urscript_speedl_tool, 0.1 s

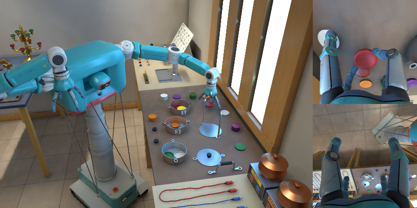R -400 599 963, 0 100 0, 67 0 74, 126, tips 0 -73 123, 72 0 123, 0 72 123, -72 0 123. L 321 926 1438, 0 100 0, -75 0 -66, 50, tips 0 31 123, 82 0 119, 0 -33 123, -82 0 119. Base. Camera 1761, -1 54 84, 100 3 0

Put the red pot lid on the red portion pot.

speedl(in_tool([0.000, 0.000, 0.000, 0.00, 0.00, 0.00]), a=5) # right
rq_move(0) # right
set_thumb([0.000, 0.000, 0.000]) # right
set_index([0.000, 0.000, 0.000]) # right
set_middle([0.000, 0.000, 0.000]) # right
set_ring([0.000, 0.000, 0.000]) # right
speedl(in_tool([-0.115, -0.144, -0.029, 0.00, 0.00, 0.00]), a=5) # left
rq_move(182) # left
set_thumb([0.000, 0.000, 0.000]) # left
set_index([-0.022, 0.000, 0.019]) # left
set_middle([0.000, 0.000, 0.000]) # left
set_ring([0.000, 0.000, 0.000]) # left
set_base([0.000, 0.000, 0.00])
